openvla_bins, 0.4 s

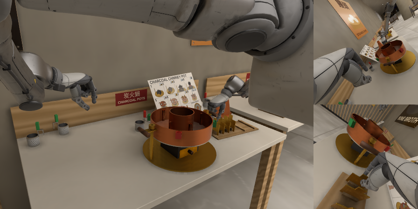R 325 84 1237, -10 95 31, -90 4 -43, 4, tips 16 35 134, 17 65 135, 7 47 79, -11 43 70. L -228 -5 754, 18 73 65, -47 65 -60, 8, tips 16 -33 134, 17 -67 136, 7 -47 80, -11 -43 71. Base. Camera 577, 3 -94 -34

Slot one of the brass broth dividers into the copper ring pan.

128 128 128 128 128 128 0 129 136 128 128 122 128 128 128 128 128 128 128 128 128 128 128 128 128 19 128 128 128 128 128 128 128 128 128 128 128 128 128 128 128
